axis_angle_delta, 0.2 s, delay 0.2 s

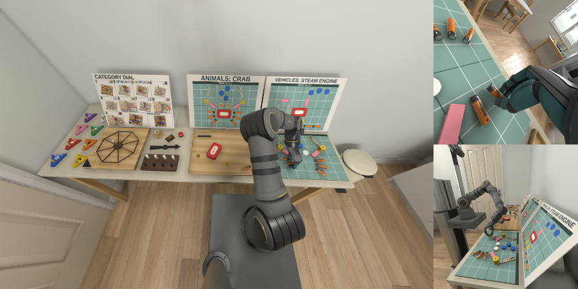R 356 -196 39, 0 0 -100, -95 -31 0, 9, tips 13 28 104, 17 49 105, 4 49 105. Base. Camera 11 162 701, 56 2 -83, 4 -100 0

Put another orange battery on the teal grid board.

position: 0.0 -0.1 -1.7; gripper: 0.0; thumb: 0.1 1.3 -0.5; index: 0.0 -0.8 -0.2; middle: 0.0 -0.5 -0.2
base: 0.0 0.0 0.0
